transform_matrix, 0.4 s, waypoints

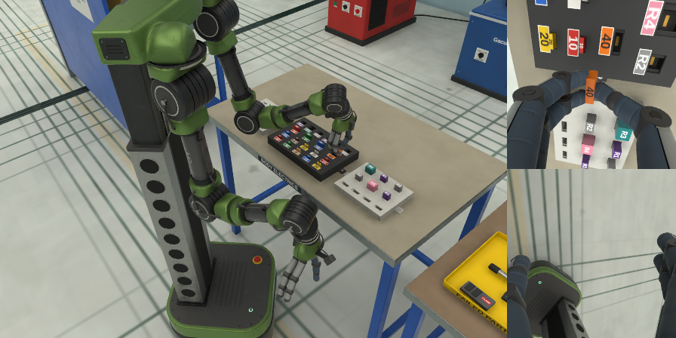R 379 -445 77, -14 -44 -89, -57 -70 43, 126, tips 0 -75 146, 12 74 147, -12 74 147. L 495 115 97, -10 -10 -99, 71 69 -14, 2, tips 0 9 144, 12 -10 146, -12 -9 147. Base. Camera 394 -1098 1080, -13 74 -66, 99 11 -7
right matrix: 0.812 -0.566 -0.144 0.379 -0.566 -0.700 -0.435 -0.445 0.146 0.434 -0.889 0.077; gripper: 0.126; thumb: 0.000 -0.075 0.146; index: 0.012 0.074 0.147; middle: -0.012 0.074 0.147
left matrix: -0.692 0.714 -0.103 0.495 0.721 0.685 -0.100 0.115 -0.001 -0.144 -0.990 0.097; gripper: 0.002; thumb: 0.000 0.009 0.144; index: 0.012 -0.010 0.146; middle: -0.012 -0.009 0.147
base: 0.000 0.000 0.000

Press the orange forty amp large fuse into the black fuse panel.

right matrix: 0.812 -0.566 -0.143 0.379 -0.566 -0.700 -0.436 -0.446 0.147 0.435 -0.889 0.076
left matrix: -0.692 0.712 -0.117 0.484 0.722 0.684 -0.107 0.160 0.004 -0.159 -0.987 0.073; gripper: 0.000; thumb: 0.000 -0.027 0.116; index: 0.012 0.022 0.126; middle: -0.012 0.025 0.125
